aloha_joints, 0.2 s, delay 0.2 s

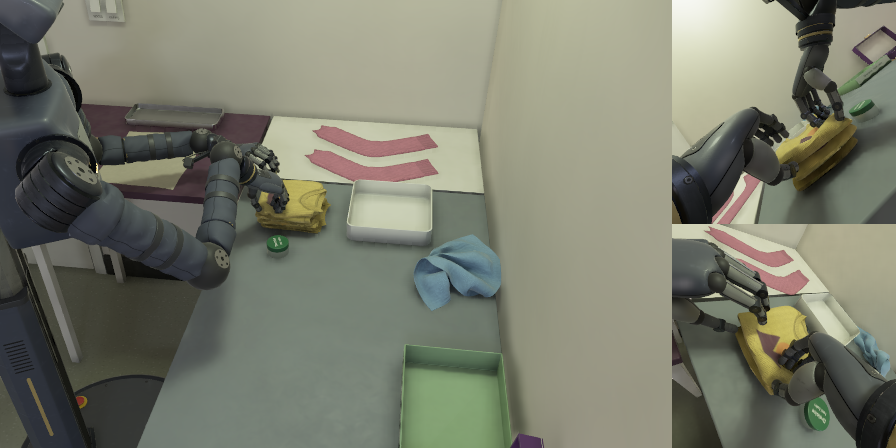R joints 40 -1 -64 88 7 -83 63, 505 126 65, -2 10 -99, 99 11 -1, 26, tips 16 28 124, 21 69 125, 4 69 125, -13 66 121, -28 68 109. L joints 2 33 -5 87 122 -48 -94, 534 224 78, 49 -58 -65, -39 51 -76, 41, tips 15 -19 124, 21 -75 125, 4 -75 126, -13 -75 121, -27 -77 109. Torso joints 738. Base. Camera 153 -1204 1042, 30 74 -60, 93 -37 1
[0.036, 0.573, -0.089, 1.510, 2.127, -0.846, -1.633, 0.42, 0.015, -0.019, 0.124, 0.021, -0.075, 0.125, 0.004, -0.075, 0.126, -0.013, -0.075, 0.121, -0.027, -0.077, 0.109, 0.696, -0.022, -1.122, 1.537, 0.115, -1.452, 1.096, 0.27, 0.016, 0.028, 0.124, 0.021, 0.069, 0.125, 0.004, 0.069, 0.125, -0.013, 0.066, 0.121, -0.028, 0.068, 0.109, 0.738, 0.000, 0.000, 0.000]

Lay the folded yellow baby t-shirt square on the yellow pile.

[0.032, 0.686, -0.145, 1.588, 2.101, -0.770, -1.482, 0.43, 0.015, -0.019, 0.124, 0.021, -0.075, 0.125, 0.004, -0.074, 0.126, -0.013, -0.075, 0.121, -0.027, -0.077, 0.109, 0.696, -0.022, -1.122, 1.538, 0.116, -1.453, 1.096, 0.27, 0.016, 0.027, 0.124, 0.021, 0.068, 0.125, 0.004, 0.067, 0.125, -0.013, 0.064, 0.121, -0.028, 0.066, 0.109, 0.737, 0.000, 0.000, 0.000]
